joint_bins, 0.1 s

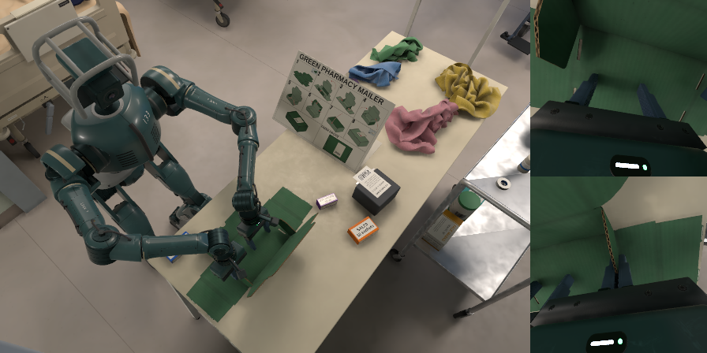R joints 100 20 -109 68 -85 70 50, 611 -124 34, 23 0 -97, -3 -100 0, 3. L joints 88 11 -92 67 76 -78 57, 595 28 17, 27 -1 -96, -2 -100 0, 70. Torso joints 315. Base. Camera 909 -384 1248, -31 43 -85, 81 58 0

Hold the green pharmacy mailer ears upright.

127 129 126 132 123 122 133 11 128 128 128 128 128 128 128 162 128 128 128 128
